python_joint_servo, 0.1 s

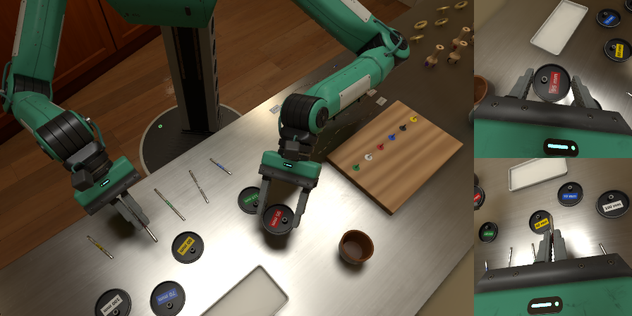R joints 51 10 -45 89 -133 73 10, 694 65 90, 41 57 -72, 71 -69 -14, 5. L joints 32 58 -34 115 -138 60 18, 649 335 77, 74 -15 -66, -35 -92 -18, 66. Torso joints 640. Camera 927 276 696, -55 -5 -83, -9 100 0
right.servo_j([0.894, 0.183, -0.793, 1.561, -2.317, 1.275, 0.167])
right.gripper.move(0.005)
left.servo_j([0.567, 1.015, -0.601, 2.002, -2.408, 1.045, 0.319])
left.gripper.move(0.066)
torso.move(0.640)

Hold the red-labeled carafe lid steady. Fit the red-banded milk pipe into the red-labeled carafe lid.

right.servo_j([0.949, 0.138, -0.756, 1.530, -2.207, 1.408, 0.255])
right.gripper.move(0.000)
left.servo_j([0.634, 1.005, -0.654, 2.048, -2.446, 1.130, 0.226])
left.gripper.move(0.056)
